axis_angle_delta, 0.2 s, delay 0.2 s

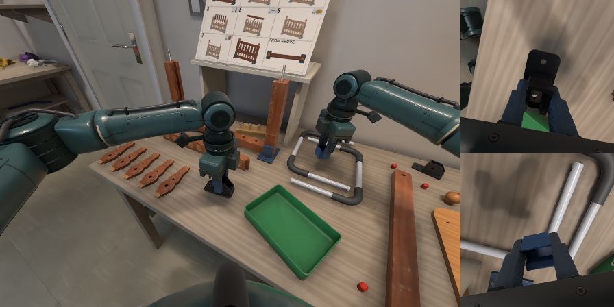R 555 -296 99, 0 -1 -100, -100 -1 0, 31. L 428 24 91, -2 0 -100, 93 -38 -2, 25. Base. Head 0 40. Camera 114 0 459, 77 0 -64, 0 -100 0

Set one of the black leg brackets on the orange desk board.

right gripper: 0.0
left position: -0.5 -2.5 2.7; rotation: 0.01 0.00 1.00 16.5; gripper: 0.0
base: 0.0 0.0 0.0
